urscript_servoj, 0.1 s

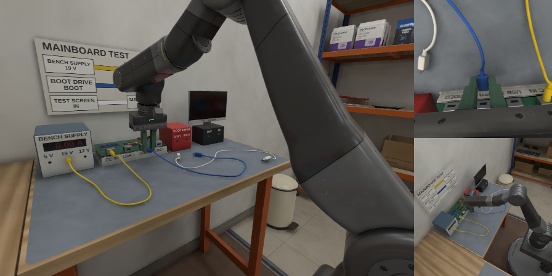R joints -14 43 63 -1 67 13, 675 76 53, 11 0 -99, -1 100 0, 16. Torso joints 293. Base. Camera 68 310 263, 75 -61 -26, -62 -78 3
servoj([-0.2358, 0.7505, 1.1007, -0.0248, 1.1761, 0.2352])
rq_move(218)
set_torso([0.293])
set_base([0.000, 0.000, 0.0000])

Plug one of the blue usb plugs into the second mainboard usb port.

servoj([-0.2330, 0.7628, 1.0825, -0.0236, 1.1795, 0.2300])
rq_move(237)
set_base([0.000, 0.000, -0.0003])
